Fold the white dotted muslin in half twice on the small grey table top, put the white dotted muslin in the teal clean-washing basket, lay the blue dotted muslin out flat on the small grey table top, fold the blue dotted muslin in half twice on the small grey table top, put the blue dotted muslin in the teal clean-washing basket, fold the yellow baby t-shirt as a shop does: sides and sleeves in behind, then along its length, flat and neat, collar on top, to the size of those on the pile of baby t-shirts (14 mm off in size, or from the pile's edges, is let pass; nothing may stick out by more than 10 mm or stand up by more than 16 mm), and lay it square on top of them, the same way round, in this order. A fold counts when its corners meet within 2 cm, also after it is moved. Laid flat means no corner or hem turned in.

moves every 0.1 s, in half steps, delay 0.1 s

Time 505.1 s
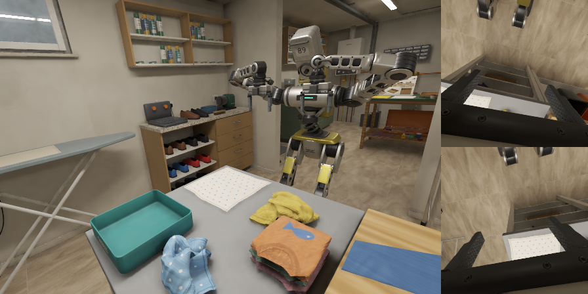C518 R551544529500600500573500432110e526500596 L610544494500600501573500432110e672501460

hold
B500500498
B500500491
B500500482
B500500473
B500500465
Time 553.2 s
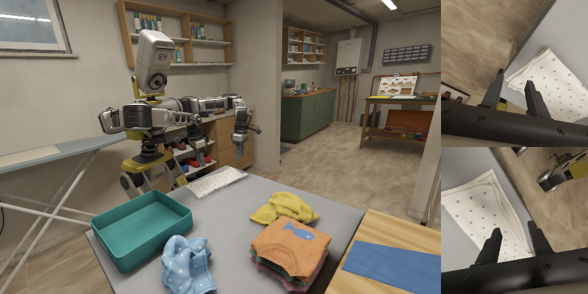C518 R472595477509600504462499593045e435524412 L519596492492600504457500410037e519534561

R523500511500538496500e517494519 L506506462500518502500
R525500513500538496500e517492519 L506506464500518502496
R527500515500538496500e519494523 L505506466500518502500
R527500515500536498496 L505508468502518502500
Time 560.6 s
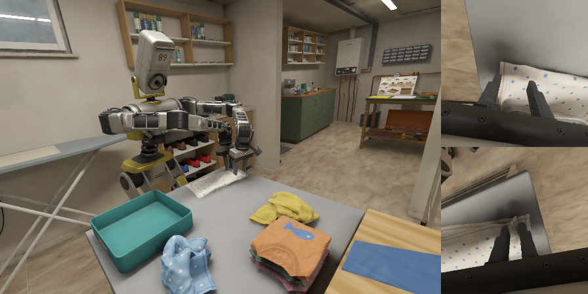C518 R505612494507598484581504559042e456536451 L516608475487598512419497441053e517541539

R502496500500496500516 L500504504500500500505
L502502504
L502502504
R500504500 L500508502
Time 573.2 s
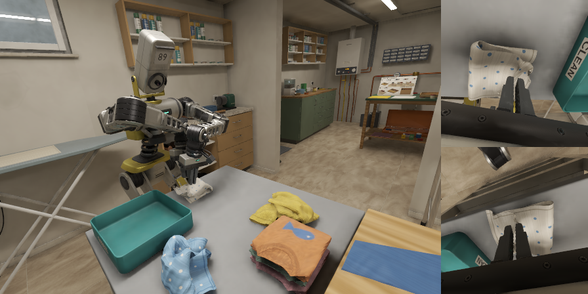C518 R455603460500597477578515561006e433519411 L466601440478597503426485435005e497554508

R515520511496498504500 L512520509496496506500
R508524506498500504500 L506526504
R504524502 L502530502500498500500
R500522502500500500504 L502532500500498500500
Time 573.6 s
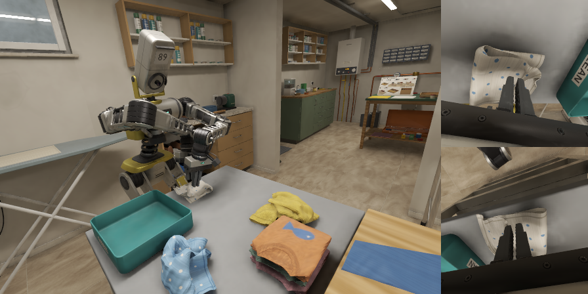C518 R457608462497597475577518562006e437523415 L467606442475597501428482433005e498558511

R500520500500498500504 L502532500
R500520500500500500497 L500528500
R500518500 L500522500
R500516500500500498506 L500518500500500500506
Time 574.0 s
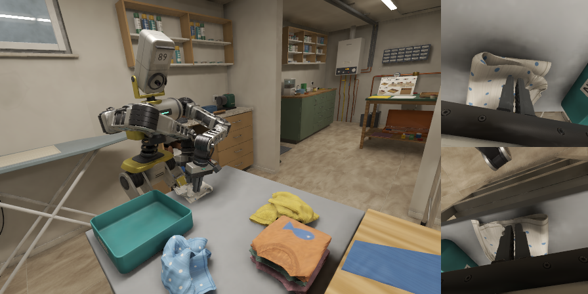C518 R457612462497597475577519561004e438526415 L467612442475597501428482433005e498561511

R498510498504498496500 L498510498504502496500
R494504496508498492512 L494502496508502490508
R494502494508498492500e481492479 L494502494508502490500
R494502494506498494506 L494502494506502494507
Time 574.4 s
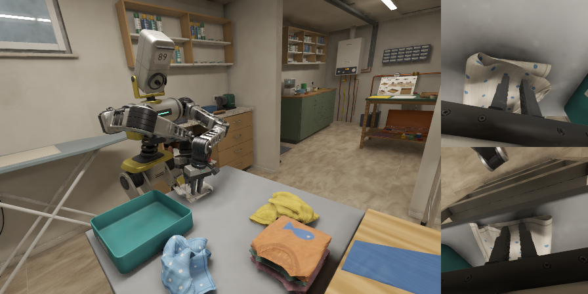C518 R457613461502598479577512563016e436526412 L467613441480598505426488433019e495559508

R494500494504498496500 L492502494506502496500
R494502494504500496507 L494502494504500496508
R496502494504500498500 L492500492502500496500
R496500494502498498506 L494500494502500498507
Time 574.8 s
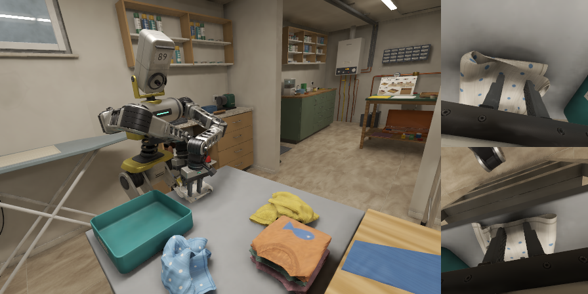C518 R456613460505598482576508564030e433525410 L465613440483598508426493433034e493558505

R494500494502498498500 L494500492502502498500
R494502494502500498506 L494502494502502498508
R494502496 L494502494
R494500494500500500506 L494500494500500500507
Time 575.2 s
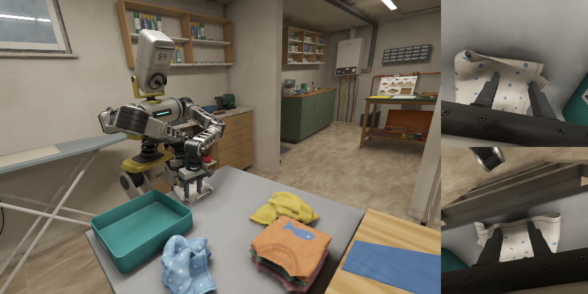C518 R454613459507598483576506565042e431525408 L464613439485598510425495434049e490558503

R494500494500500500500 L492500492500500500500
R496502494502500498507 L494500494502500498508
R496502496 L494500494
R494500496 L494500494
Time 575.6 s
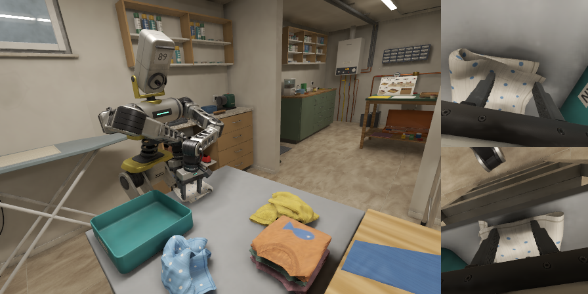C518 R453613458508598484576504565055e429525406 L462613437486598511425496434064e488557501

R496492496 L496494496
R500484498 L498486498
R500476500 L500476500
R500470500 L500468500
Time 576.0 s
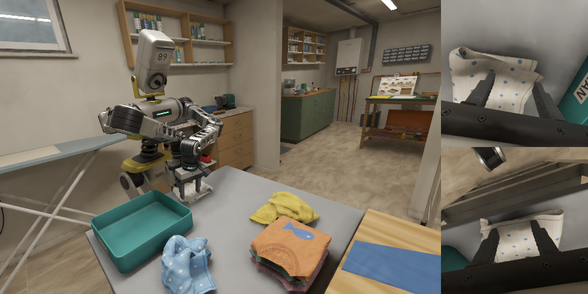C518 R453610458508598484576505565054e428523406 L462610437486598511425496434064e488556501

R500466500 L500464500
R500464500 L500464500e508476498
R500464500 L500466500
R500468500e492474502 L500468500
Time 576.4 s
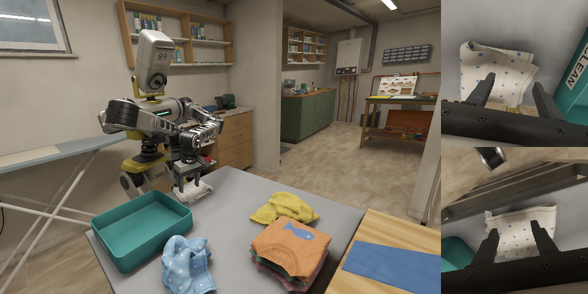C518 R453602458508598484576505565054e425519405 L462603437486598510425496434064e490552500

R500474500 L500474500
R502480500 L500480500
R500490500 L500490500
hold
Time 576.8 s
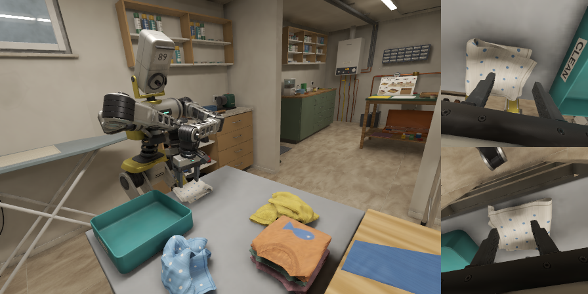C518 R453598458508598484576505565054e424515405 L462598437486598510425496434064e490550500

hold
hold
R506502502500500500494 L506502506500500500493
R510504506500500498483 L512504509500502500480
R516506509502500498500 L521504515502502498500
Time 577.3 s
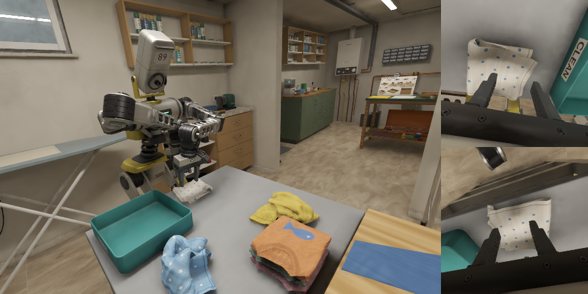C518 R454598458508598484576504565037e425516406 L463599438486598511425496434044e491550501

R520506509502502498488 L525506517502502498485
R523508511502502498500 L529508519502502498500
R523508511502502498488 L531510519502502498487
R523508511 L529508521
